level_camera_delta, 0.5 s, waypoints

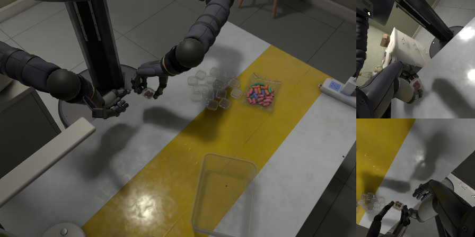R -148 687 526, 64 38 67, -28 93 -26, 34, tips 15 23 124, 21 72 125, 4 72 125, -12 72 122, -27 74 109. L -77 706 569, -21 95 -25, 79 1 -61, 31, tips 15 -25 124, 21 -70 125, 4 -71 125, -12 -68 121, -28 -68 109. Camera 829, 1 83 55, 100 -1 0

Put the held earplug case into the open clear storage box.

R493498493500500500499t500500500i500500500m500500500r500500500l500500500 L557494420509432498486t501489498i500507498m500503499r500500500l501499500
